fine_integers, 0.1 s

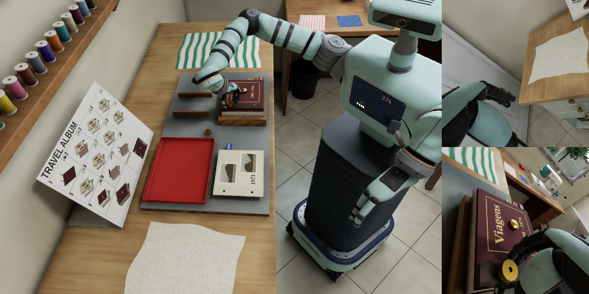R 414 -377 1016, 0 0 -100, -99 -15 0, 35, tips 13 16 104, 20 63 105, 6 63 105. L 497 260 1205, 0 0 -100, -100 0 0, 81, tips 13 10 103, 18 -89 104, 3 -90 105. Base. Camera 903 391 1798, -32 -58 -75, -82 56 -8
41431,-37721,101580,-23806,20494,-30,3495,1286,1552,10444,2001,6289,10539,568,6325,10538,49719,26001,120508,22212,-22176,0,8060,1269,1032,10331,1783,-8904,10426,345,-8953,10525,0,0,0

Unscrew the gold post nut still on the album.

41372,-37808,101522,-18584,25310,-57,3489,1270,1545,10444,2000,6272,10539,568,6307,10534,49703,25984,120521,22218,-22180,6,8060,1269,1032,10331,1783,-8904,10426,345,-8953,10525,4,3,0
